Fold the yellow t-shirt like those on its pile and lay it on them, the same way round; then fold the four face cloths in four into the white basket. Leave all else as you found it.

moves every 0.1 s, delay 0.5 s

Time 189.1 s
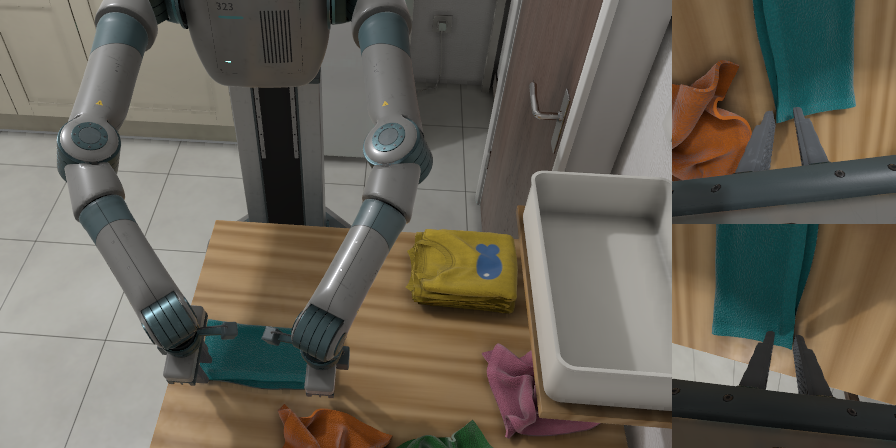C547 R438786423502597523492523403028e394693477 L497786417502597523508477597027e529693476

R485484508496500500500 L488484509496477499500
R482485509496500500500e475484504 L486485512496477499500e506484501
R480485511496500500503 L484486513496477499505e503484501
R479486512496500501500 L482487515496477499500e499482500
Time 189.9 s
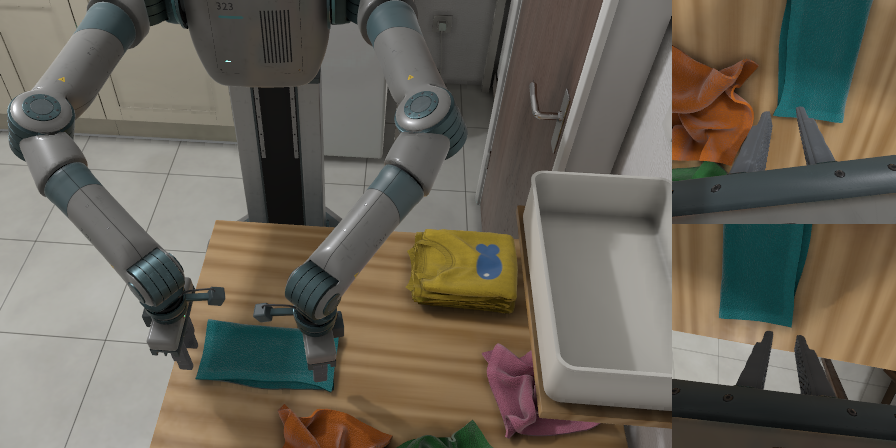C547 R433773423501600509492509401032e378680478 L493774418499600509480491598035e542677477

R481488511496500500503 L483496513497477499500
R483489510496500500500 L485498513498477499500
R484490510497500500500 L486499512499476499504e487496498
R484490509497500501500 L486501511500476500500e487498498
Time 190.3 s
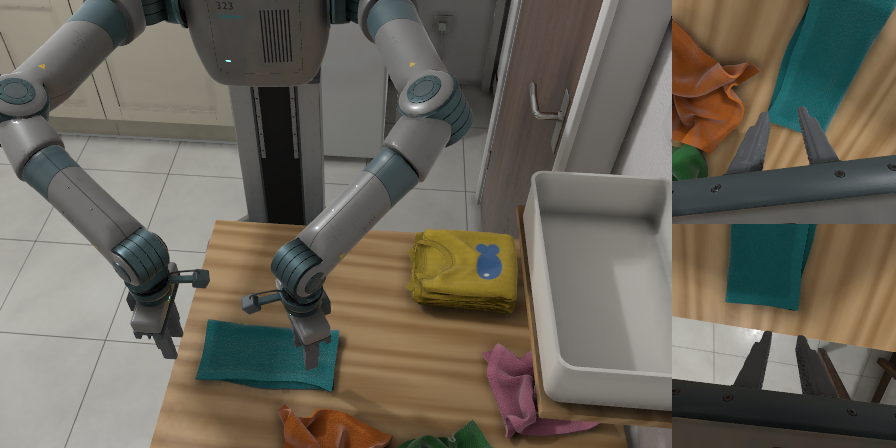C547 R426769426500600504492504400035e368674481 L487770422499600504455496589040e543671477

R485490509496500501500 L487502511500477500503e486497498
R485490509496500501500 L486504511500477500500
R486491510496500500500e485490509 L486505511500477500500
R486491509496500500500e484491510 L487506511500477500500
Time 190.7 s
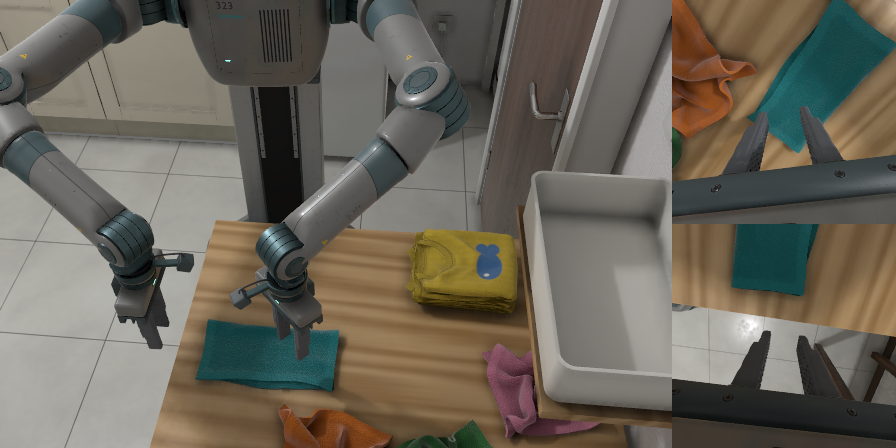C547 R419766430500600499492499400038e359670485 L482769426500600500434500575045e541667477

R486491509496500500500 L487507511500477500504
R486492509496500501500 L487509511500477501500
R486492509496500501500 L487511511500477501500
R487493509496500501500 L488512511500477500500
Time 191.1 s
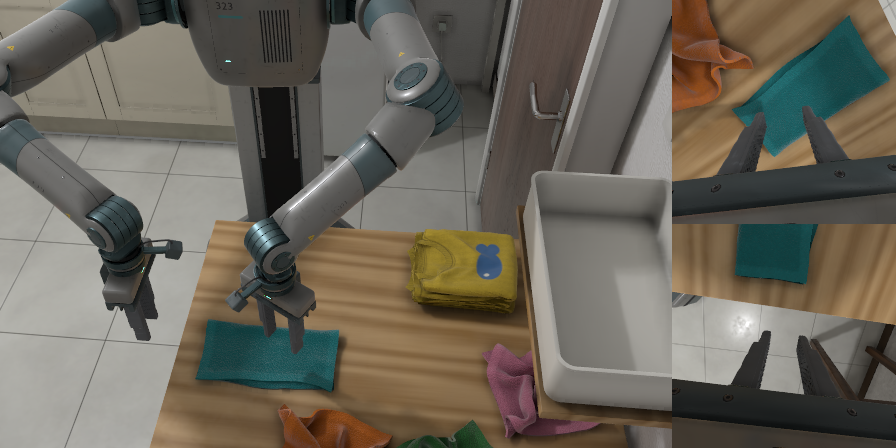C547 R414763432499600495492495400038e352667488 L477770429500600500417501555052e537665477

R490494507497500500500 L490511509500481500500
R494496505 L493507506500488500500
L497503503500494500503
hold
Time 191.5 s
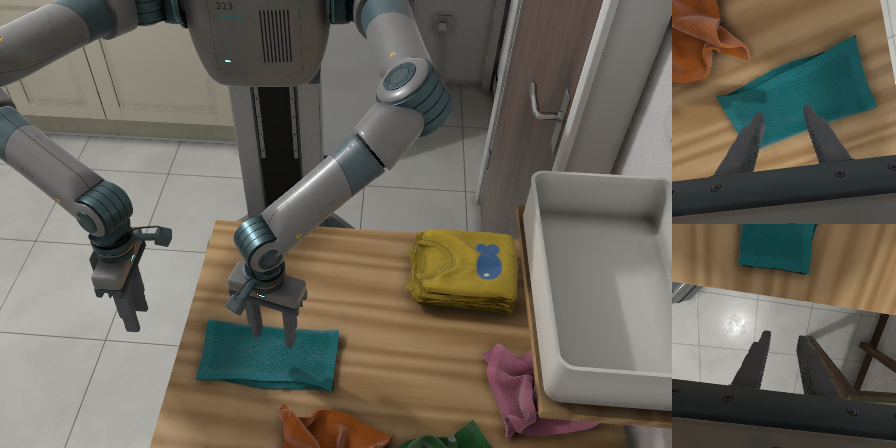C547 R409760435499599490492490401038e347664492 L472772432500600500405500531056e534665476

hold
hold
hold
hold
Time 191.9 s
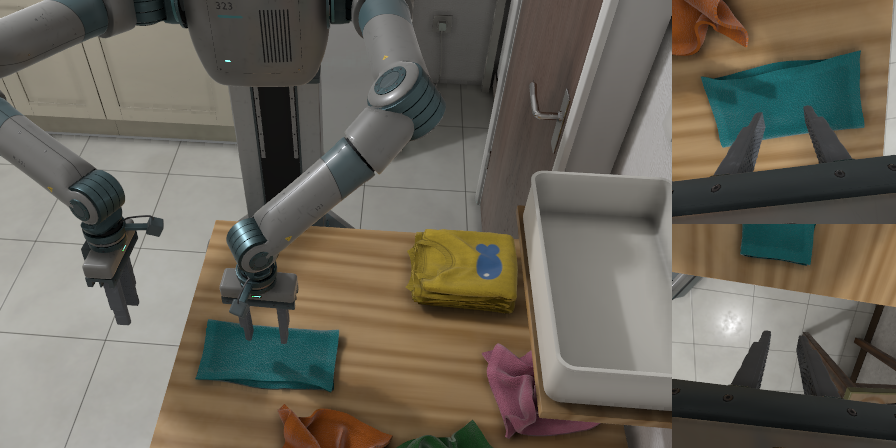C547 R405759437499599486492486401038e342663495 L469776435500600500400500510056e531666476

hold
L501498501
L502498501
hold
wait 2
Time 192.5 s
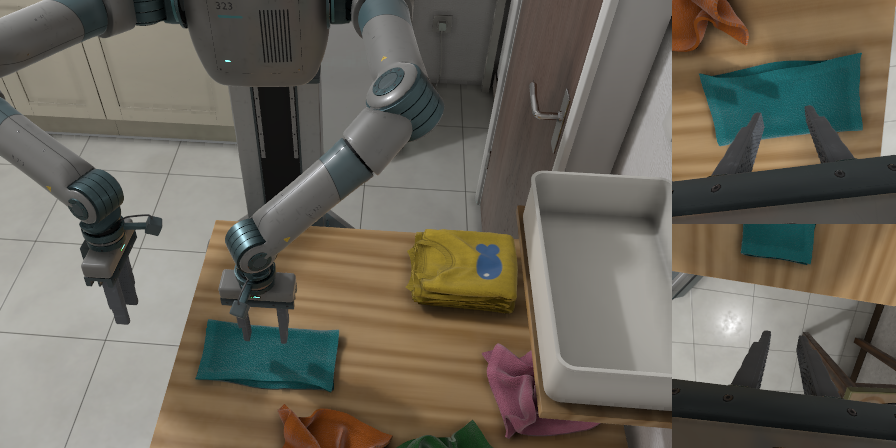C547 R405759437499599486492486401038e342663495 L468776435500600500400500508059e530666475

L503513500
L504527499e502531498
L504536499e501538498
R501499500 L504535499e500534499
L503528500e495524499
R501498501 L501521501
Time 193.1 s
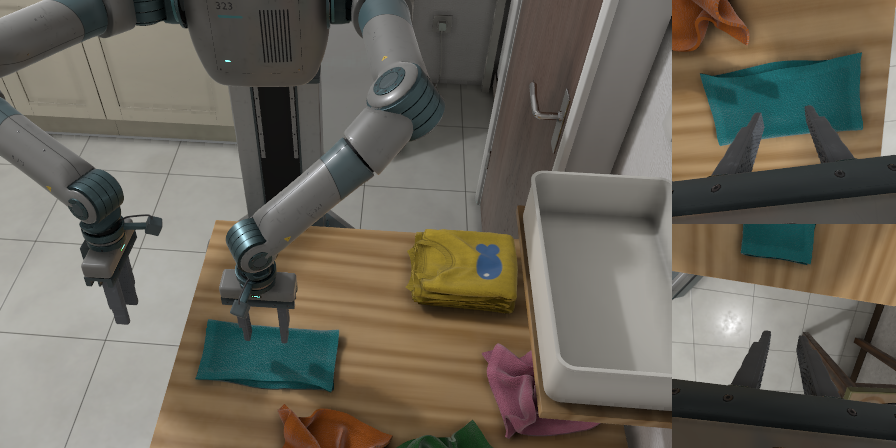C547 R405759437499599486492486401038e342663495 L469776435500600500400500508059e531666476

L501515501
L500510501
L500506501500500501497
L501503501500500501496
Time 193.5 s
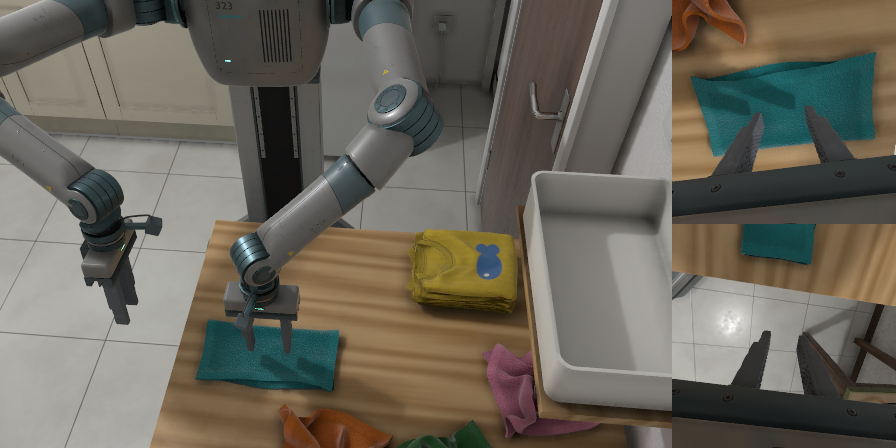C547 R405759437499599486492486401038e342663495 L470786434500600501400500508059e531675475

L501503501
L501503501500500500493
hold
L501503502500500500490
